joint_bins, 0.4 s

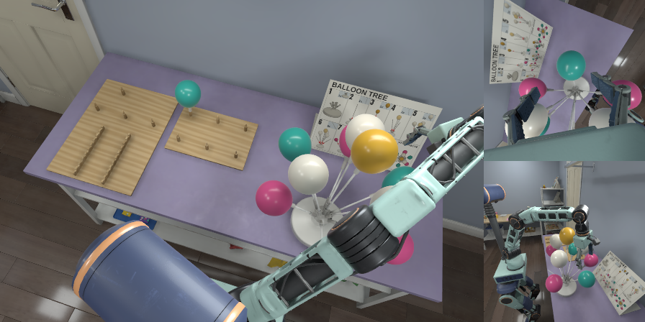R joints 50 29 20 57 -2 86 19, 511 -340 443, 21 2 -98, -78 -60 -18, 118. Torso joints 376. Base. Camera -66 29 1225, 48 10 -87, 29 -96 5

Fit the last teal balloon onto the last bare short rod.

100 120 129 102 121 147 150 218 128 128 128 128
